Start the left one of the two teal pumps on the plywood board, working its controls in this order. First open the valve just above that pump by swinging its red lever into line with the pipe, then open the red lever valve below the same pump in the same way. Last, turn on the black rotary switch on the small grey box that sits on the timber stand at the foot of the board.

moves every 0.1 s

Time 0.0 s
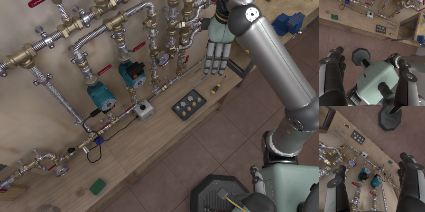C566 R546647362500600500491500400126t500425645i523574647m500574647r477574647e596631303 L547648255496590542566470569126t500576645i523426647m500426647r477426647e585632174

R502499499 L502499499
R500498503504497498500t500503500i500496500m500496500r500496500
R496498509509493495500t500507500i500493500m500493500r500493500
R492497516514489491500t500510500i500490500m500490500r500490500
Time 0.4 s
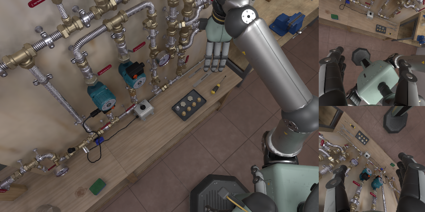C566 R545647365503600507497507400125t500427645i523570647m500570647r477570647e593632302 L548648256496591542566471569126t500576645i523426647m500426647r477426647e585632174

R489496523518487486500t500511500i500490500m500490500r500490500 L500500498
R488496528519487481500t500509500i500489500m500489500r500489500
R487496531518488477500t500508500i500489500m500489500r500489500
R488496531517490474500t500506499i500489499m500489499r500489499
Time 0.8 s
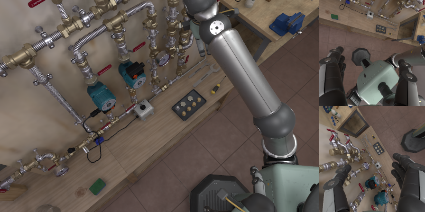C566 R539644379529588537524531408098t500440646i523555647m500555647r477555647e577638300 L547648255496590543566470569126t500576645i523426647m500426647r477426647e585632174

R489496530516492472500t500506499i500489499m500489499r500489499
R489496527514493471500t500506500i500489500m500489500r500489500
R489496523513494470500t500508499i500489500m500489500r500489500
R490497521511493470500t500509499i500488500m500488500r500488500
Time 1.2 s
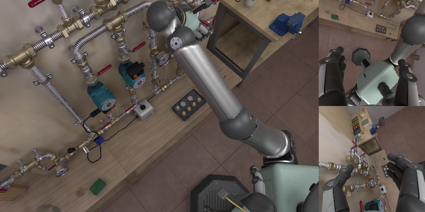C566 R534642391557559557548533418079t500446645i523543647m500543647r477543647e558652303 L547648255496590542566471569126t500576645i523426647m500426647r477426647e585632174

R490497519508492470500t500510500i500488500m500488500r500488500
R491497517506491472500t500510500i500489500m500489500r500489500
R492498517504491473500t500510500i500495500m500495500r500495500
R493499516503492474500t500510500i500496500m500496500r500496500
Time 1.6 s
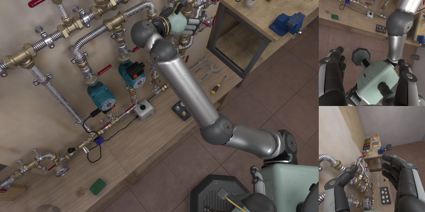C566 R530641399567531568566517427059t500455645i523532647m500532647r477532647e546665302 L547648255496590542566470569126t500576645i523426647m500426647r477426647e586632174

R494501514502493476500t500510500
R493502511502493477500t500503500i500499500m500499500r500499500
R492501508502494477500t500510499i500494499m500494499r500494499
R492501504501494478500t500501500i500499500m500499500r500499500
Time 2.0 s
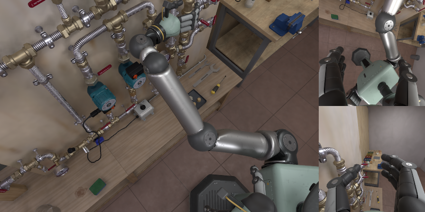C566 R526641405566502575575490435047t500464645i523529646m500529646r477529646e538680301 L547648255496590542566471569126t500576645i523426647m500426647r477426647e586632174

R492501502500493479500t500504500
R491502499498492479500t500509499i500497500m500497500r500497500
R491503496495491479500t500503500i500502500m500502500r500502500
R491504494494490480500t500501500
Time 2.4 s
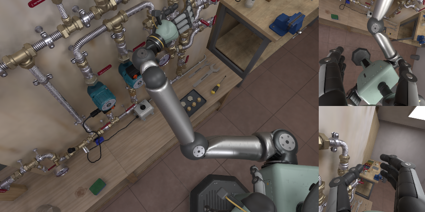C566 R521642405554487583576463446041t500470644i523529646m500529646r477529646e533695297 L547648255496591542566471569126t500576645i523426647m500426647r477426647e586632174

R491505493494489482500
R488507492494486483500i500501500m500501500r500501500
R487507491495485485500e499525485
R485507490496485487500e499525492
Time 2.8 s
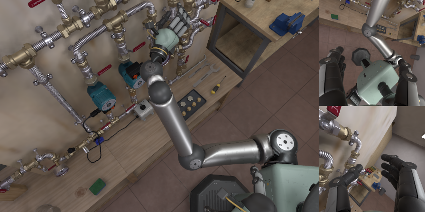C566 R514646401531484594573441465045t500468645i523530646m500530646r477531646e531707290 L547648255496590542566471569126t500576645i523426647m500426647r477426647e585632174

R483509490497484488500e498529497
R482511490498484487500e501531499
R480513489500483486500e500534502
R479513488501483485500e502537507
